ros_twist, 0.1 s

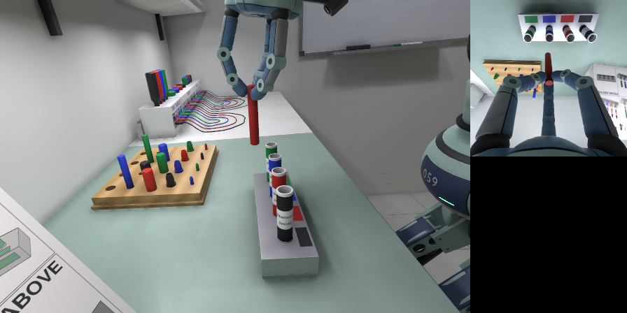R 466 155 220, 20 -1 -98, 49 87 10, 10, tips 0 -13 146, 12 7 146, -10 6 146. Base. Camera 475 514 277, 6 -91 -41, -100 -3 -9

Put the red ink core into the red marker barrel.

twist: {linear: {x: -0.079, y: 0.135, z: 0.029}, angular: {x: 0.00, y: 0.00, z: 0.00}}
gripper: {position: 0.000}
thumb: {thumb_x: 0.000, thumb_y: 0.000, thumb_z: 0.000}
index: {index_x: 0.000, index_y: 0.000, index_z: 0.000}
middle: {middle_x: 0.000, middle_y: 0.000, middle_z: 0.000}
cmd_vel: {linear: {x: 0.000, y: 0.000}, angular: {z: 0.00}}
